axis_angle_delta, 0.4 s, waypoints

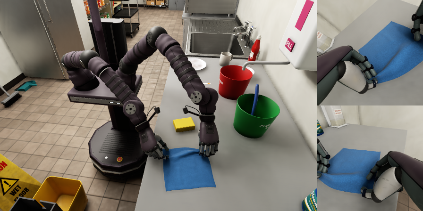R 565 503 14, -9 58 -81, 99 16 0, 10, tips 16 22 140, 15 60 140, 7 35 80, -9 32 70, -22 32 62. L 532 657 15, 0 0 -100, -99 -16 0, 3, tips 15 -33 140, 21 -51 141, 4 -51 141, -13 -50 136, -27 -53 121. Camera 1064 563 706, -76 -14 -64, -16 99 -2

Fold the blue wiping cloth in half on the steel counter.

right position: 0.0 0.0 -0.2; rotation: -0.86 0.27 0.43 0.6; gripper: 0.2; thumb: -0.1 0.7 0.0; index: 0.0 -0.6 0.0; middle: 0.0 0.0 0.0; ring: 0.0 0.0 0.0; little: 0.0 0.0 0.0
left position: -0.1 -0.1 -0.3; rotation: -0.94 0.33 -0.11 0.5; gripper: 0.0; thumb: 0.0 -0.8 0.0; index: 0.0 0.8 0.0; middle: 0.0 0.9 0.0; ring: 0.0 0.8 0.0; little: 0.0 0.8 0.0
